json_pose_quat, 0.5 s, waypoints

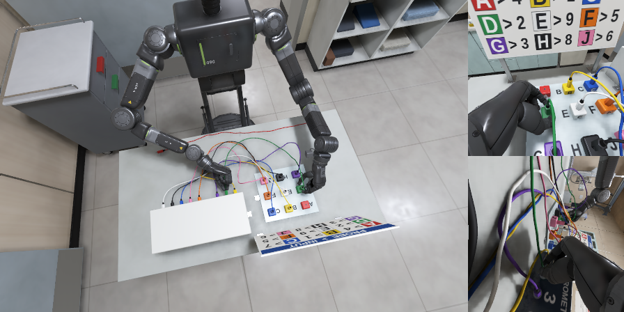R 543 -87 44, 84 0 -55, 0 100 0, 0, tips 16 38 125, 16 54 126, 6 43 69, -10 40 61, -20 39 54. L 613 255 54, 10 -54 -84, -98 -18 0, 12, tips 15 -28 124, 15 -67 125, 6 -43 74, -10 -40 66, -21 -39 60. Base. Camera 770 -48 1003, -36 3 -93, 19 98 -5
{"right": {"position": [0.543, -0.087, 0.044], "rotation": [0.474, -0.001, 0.880, 0.000], "gripper": 0.000, "thumb": [0.016, 0.038, 0.125], "index": [0.016, 0.054, 0.126], "middle": [0.006, 0.043, 0.069], "ring": [-0.010, 0.040, 0.061], "little": [-0.020, 0.039, 0.054]}, "left": {"position": [0.613, 0.255, 0.054], "rotation": [0.183, 0.735, -0.616, 0.218], "gripper": 0.012, "thumb": [0.015, -0.028, 0.124], "index": [0.015, -0.067, 0.125], "middle": [0.006, -0.043, 0.074], "ring": [-0.010, -0.040, 0.066], "little": [-0.021, -0.039, 0.060]}, "base": [0.000, 0.000, 0.000]}

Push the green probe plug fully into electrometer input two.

{"right": {"position": [0.566, -0.089, 0.048], "rotation": [0.477, 0.001, 0.879, -0.003], "thumb": [0.016, 0.052, 0.120], "index": [0.018, 0.040, 0.121], "middle": [0.006, 0.043, 0.065], "ring": [-0.010, 0.041, 0.057], "little": [-0.020, 0.040, 0.052]}, "left": {"position": [0.612, 0.255, 0.054], "thumb": [0.016, -0.027, 0.124], "index": [0.015, -0.066, 0.125], "little": [-0.021, -0.039, 0.059]}}
